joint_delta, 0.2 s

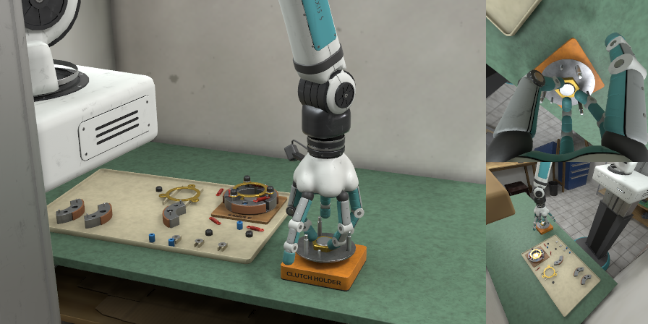R joints 18 58 103 0 19 64, 526 -152 61, 0 0 -100, 13 -99 0, 27, tips 0 -21 144, 90 -29 145, 12 19 144, -13 18 145, -89 -29 145. Torso joints 859. Base. Camera -559 -677 667, 79 49 -37, 52 -85 -2

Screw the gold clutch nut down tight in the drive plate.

R500506496501499506485t500516491i500501500m491486492r510487492l500500500 B500500500
